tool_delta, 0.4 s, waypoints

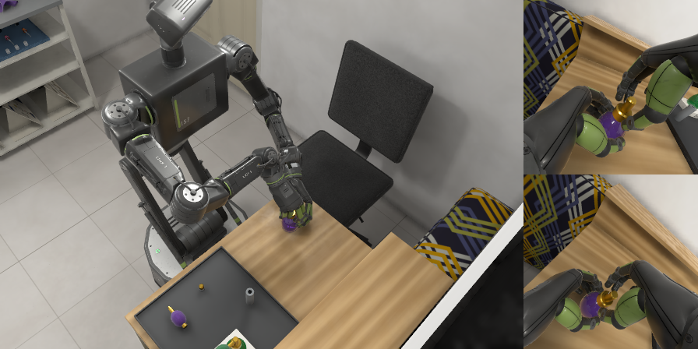R 123 1242 815, 5 100 -2, 67 -5 -74, 36, tips 15 21 124, 24 72 126, 6 72 125, -10 41 60, -21 40 55. L 126 1288 818, -43 49 -76, -87 -1 49, 48, tips 16 -14 124, 21 -75 125, 4 -78 125, -12 -77 122, -28 -74 109. Base. Camera 1332, 2 79 62, 100 -2 0

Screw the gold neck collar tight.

R499501501504503405499t500500500i500500500m500500500r500498504l500499504 L500500500500500500485t500477496i500510499m500509498r500503500l500500500 B500500500
